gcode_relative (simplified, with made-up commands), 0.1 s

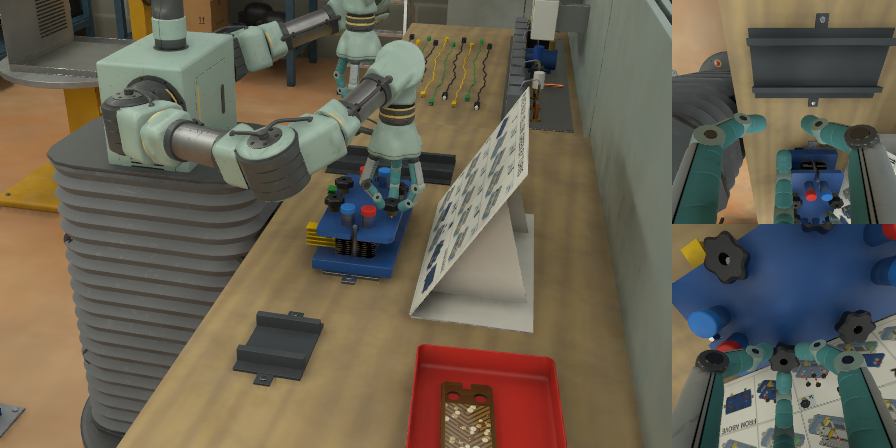R 505 -177 108, 0 0 -100, 83 56 0, 27, tips 0 -22 145, 19 11 146, -19 11 145. L 369 164 175, 0 -1 -100, 86 51 0, 43, tips 0 29 147, 26 -15 146, -25 -15 146. Base. Camera 687 -1395 692, -20 87 -46, 97 23 1

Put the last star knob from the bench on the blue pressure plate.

T1 G91 G1 X0.0 Y0.0 Z0.0 A0.0 B0.0 C0.0 S12.3
T2 G91 G1 X0.0 Y0.0 Z0.0 A0.0 B0.0 C0.0 S43.6
